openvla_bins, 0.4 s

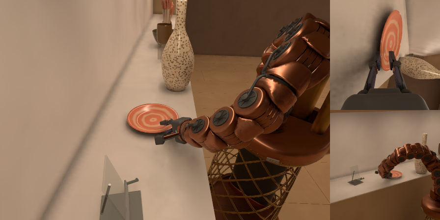R 3 61 727, -50 -1 87, -23 -96 -15, 20. Camera 469, 3 -84 -54

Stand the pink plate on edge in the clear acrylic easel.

127 127 129 128 128 128 53
